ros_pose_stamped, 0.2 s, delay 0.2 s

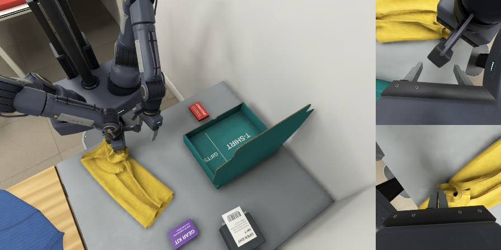R 363 -7 48, -1 0 -100, 95 -31 -1, 3. L 390 104 127, 5 -30 -95, -98 -17 0, 80. Base. Camera 887 -8 985, -43 27 -86, 53 85 0
right_pose: {position: {x: 0.3631, y: -0.0073, z: 0.0481}, orientation: {x: -0.811, y: -0.586, z: 0.004, w: 0.001}}
right_gripper: {position: 0.0032}
left_pose: {position: {x: 0.3905, y: 0.1043, z: 0.1274}, orientation: {x: 0.757, y: -0.635, z: 0.118, w: 0.100}}
left_gripper: {position: 0.0795}
base: {forward: 0.0000, left: 0.0000, turn_left: 0.000}

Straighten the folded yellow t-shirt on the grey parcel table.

right_pose: {position: {x: 0.3627, y: -0.0073, z: 0.0536}, orientation: {x: -0.810, y: -0.586, z: 0.003, w: 0.001}}
right_gripper: {position: 0.0020}
left_pose: {position: {x: 0.3966, y: 0.1097, z: 0.1267}, orientation: {x: 0.757, y: -0.636, z: 0.117, w: 0.096}}
